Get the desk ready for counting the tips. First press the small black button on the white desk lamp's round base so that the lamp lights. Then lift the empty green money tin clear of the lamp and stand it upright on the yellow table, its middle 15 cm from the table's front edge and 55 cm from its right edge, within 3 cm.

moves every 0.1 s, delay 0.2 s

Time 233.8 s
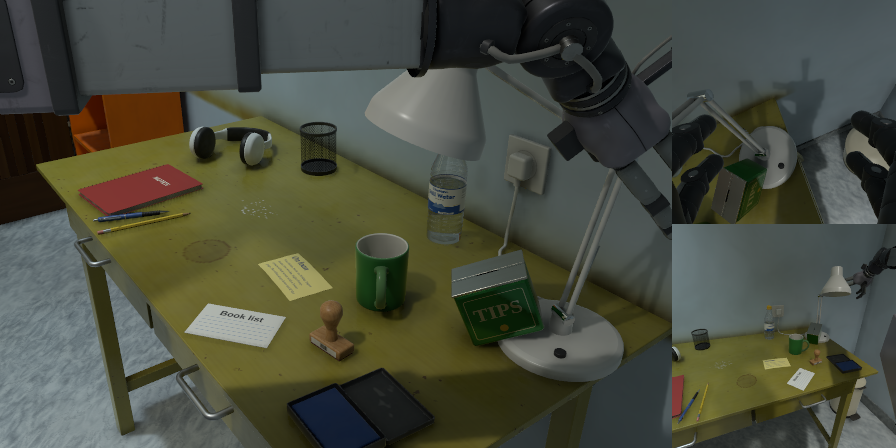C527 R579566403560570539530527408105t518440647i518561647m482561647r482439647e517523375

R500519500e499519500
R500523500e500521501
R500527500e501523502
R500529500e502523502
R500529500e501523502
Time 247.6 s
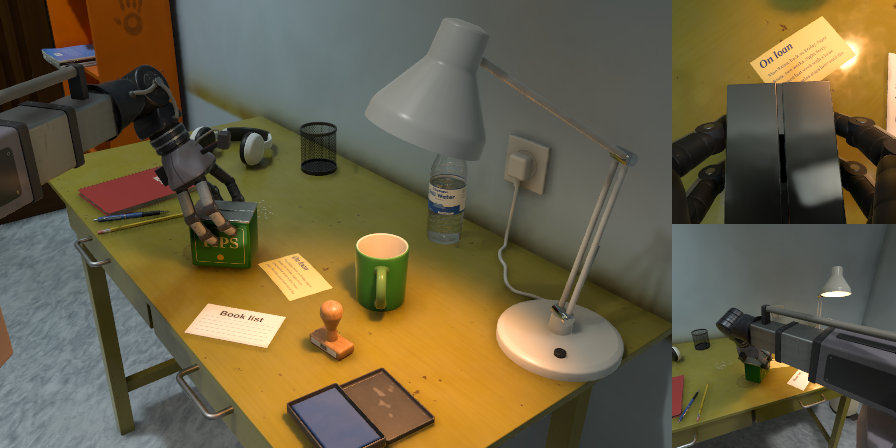C527 R456628494550586490489495401064t518458646i518538646m482538646r482458646e417575477

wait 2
Ri500475494m500476494r500525496
R500501499t500508499i500488498m500488498r500512499
Rt500499500i500500501m500500501r500500501
R500501499i500501500m500501500r500499500
Rt500499500i500501500m500501500r500499500
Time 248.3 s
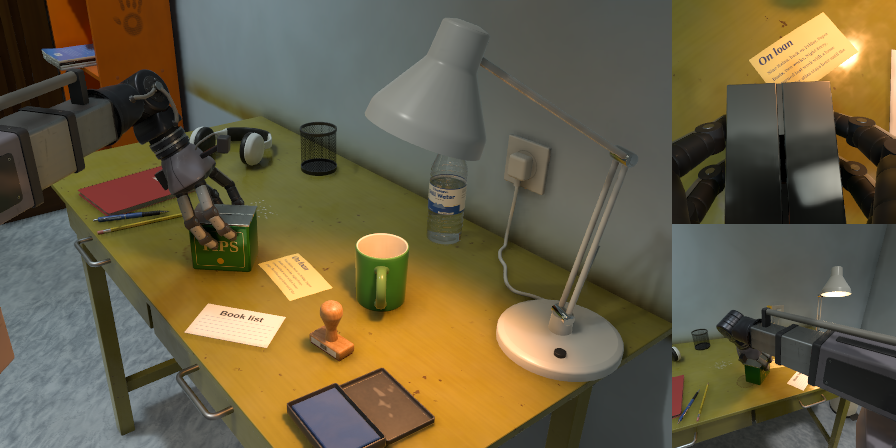C527 R456628494550586491489496401066t518457646i518539646m482539647r482457647e417575476

Rt500498500i500502500m500502500r500498500
Rt500497500i500503500m500503500r500497500
Rt500491500i500511500m500511500r500491500
Rt500487500i500516500m500515500r500487500
Rt500487500i500517500m500517500r500486500
Rr500492500
Rt500497500
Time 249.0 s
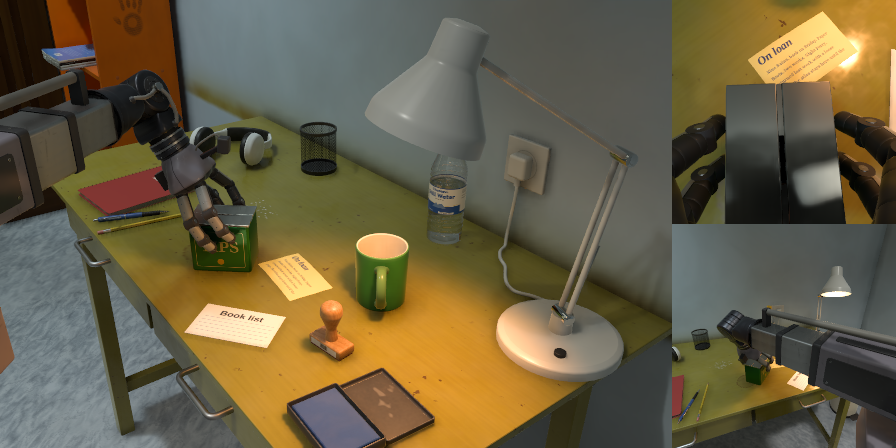C527 R456628494550586490489495401092t518444647i518552647m482552647r482445647e417575476

R500496500e499497499
R500489500e499490499
R500481500e499482499
R500474500e498477500
R500469500e496476500
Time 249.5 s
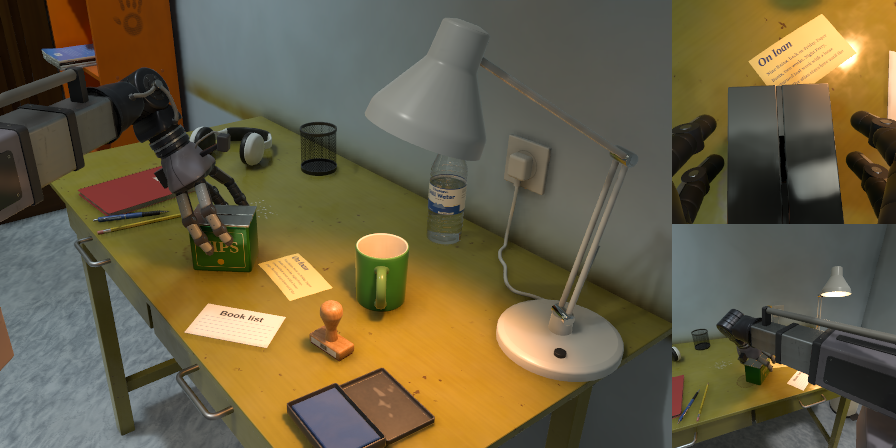C527 R456626494550586490489495401105t518440647i518560647m482561647r482440647e417571476

R500471500e497477500
R500471499e498477500
R500472499e499477499
R500473500e499477500
R500474501e501477500
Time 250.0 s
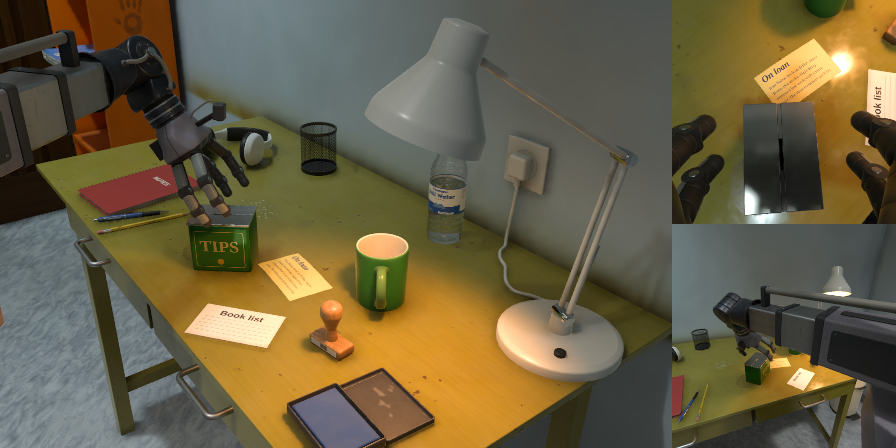C527 R456612494552585490489495401105t518440647i518560647m482561647r482440647e416559476

R500480500e503477499
R500489500e503487499
hold
hold
hold
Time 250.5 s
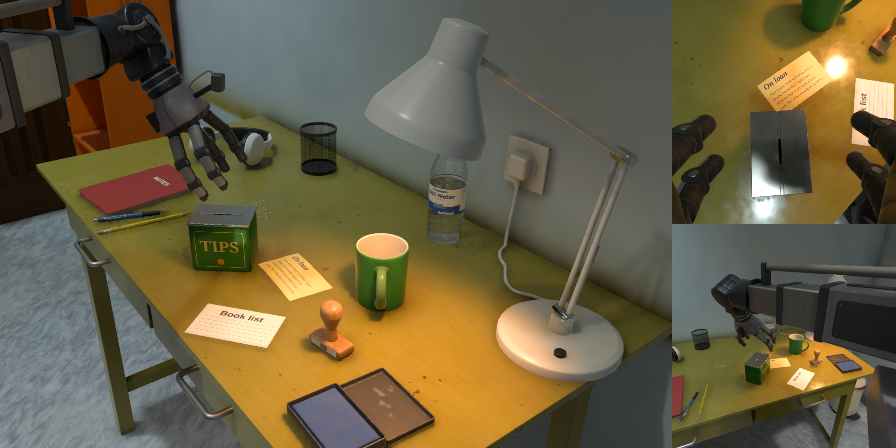C527 R456603494550586490489495401105t518440647i518560647m482561647r482440647e417550476

hold
hold
hold
hold
hold
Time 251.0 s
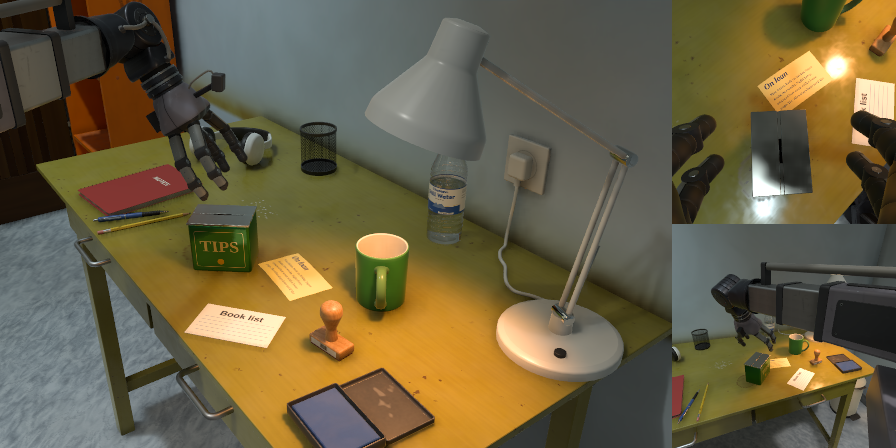C527 R456603494550586490489495401105t518440647i518560647m482561647r482440647e417550476

hold
hold
hold
hold
hold
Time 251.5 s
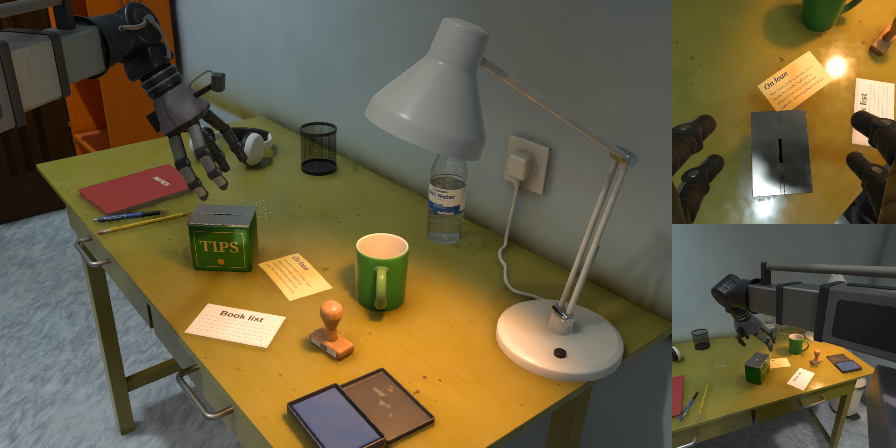C527 R456603494550586490489495401105t518440647i518560647m482561647r482440647e417550476

done
